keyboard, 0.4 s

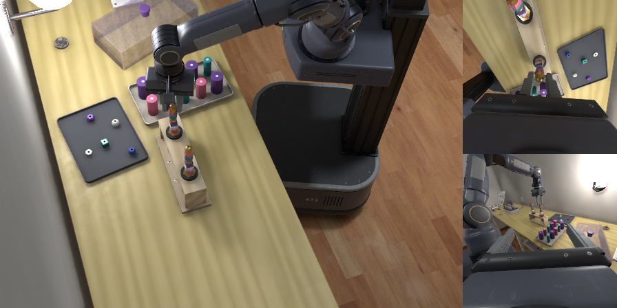R 115 1237 1526, -39 10 -92, -92 6 39, 110. L -103 1334 994, 0 100 0, -100 0 5, 25. Base. Camera 1537, 3 84 54, 100 -3 0

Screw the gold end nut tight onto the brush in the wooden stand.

L> x14
